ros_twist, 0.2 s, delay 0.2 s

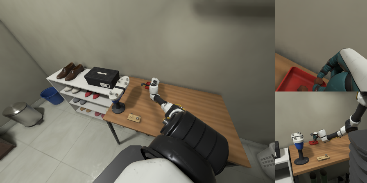R 441 -717 46, 35 -41 -84, 33 -79 52, 4, tips 15 34 124, 16 61 125, 7 46 62, -10 42 56, -22 42 51. Base. Head -47 45. Camera 54 -65 687, 47 -51 -72, -73 -68 1

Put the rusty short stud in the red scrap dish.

twist: {linear: {x: -0.001, y: 0.001, z: -0.006}, angular: {x: 0.00, y: 0.00, z: 0.00}}
gripper: {position: 0.000}
thumb: {thumb_x: -0.005, thumb_y: -0.043, thumb_z: 0.013}
index: {index_x: -0.005, index_y: 0.040, index_z: 0.011}
middle: {middle_x: 0.000, middle_y: 0.000, middle_z: 0.000}
ring: {ring_x: 0.000, ring_y: 0.000, ring_z: 0.000}
little: {little_x: 0.000, little_y: 0.000, little_z: 0.000}
cmd_vel: {linear: {x: 0.000, y: 0.000}, angular: {z: 0.00}}
head: {pan: 0.00, tilt: 0.00}
